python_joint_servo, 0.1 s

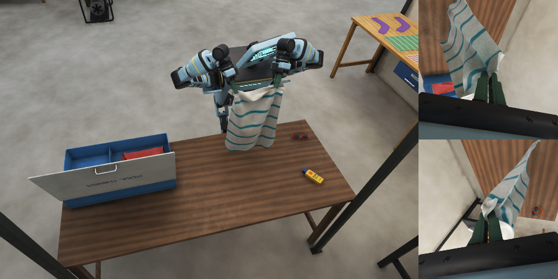R joints 159 46 -75 92 -70 100 -34, 467 -225 568, 50 29 -81, -86 9 -50, 4. L joints 160 16 -76 79 -74 93 -17, 471 -2 569, 49 -29 -82, 87 8 49, 5. Torso joints 398. Base. Camera 1535 -659 1488, -63 18 -75, 24 97 3
right.servo_j([2.781, 0.811, -1.304, 1.598, -1.225, 1.738, -0.588])
right.gripper.move(0.004)
left.servo_j([2.798, 0.274, -1.329, 1.387, -1.298, 1.623, -0.296])
left.gripper.move(0.005)
torso.move(0.398)
base.move(0.000, 0.000, 0.000)

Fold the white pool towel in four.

right.servo_j([2.782, 0.811, -1.304, 1.599, -1.227, 1.736, -0.587])
right.gripper.move(0.000)
left.servo_j([2.798, 0.276, -1.329, 1.390, -1.301, 1.622, -0.295])
left.gripper.move(0.003)
base.move(-0.005, -0.022, 0.000)
